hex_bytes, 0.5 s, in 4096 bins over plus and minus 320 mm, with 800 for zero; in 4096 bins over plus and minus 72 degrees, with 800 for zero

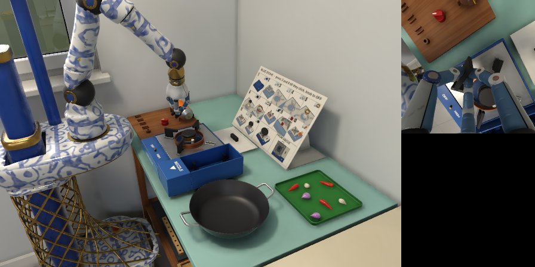R -117 574 1208, -5 95 31, 78 23 -58, 3, tips 0 -15 146, 6 4 146, -5 4 146. Base. Camera 738, -2 50 87, 100 5 0

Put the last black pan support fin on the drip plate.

7BCA4876084282CC3BFFF800800800800800800800800800800800800
